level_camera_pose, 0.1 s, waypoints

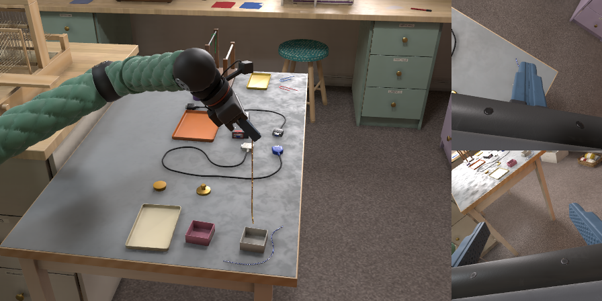R -548 635 265, 62 30 72, 72 14 -68, 110. L 53 555 960, 60 80 11, 18 0 -98, 0. Camera 1653, -1 53 85, 100 2 0
R363659316562530572572514432110 L513639490560580511518500402000

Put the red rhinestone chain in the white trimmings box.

L515640483560580511518500402003
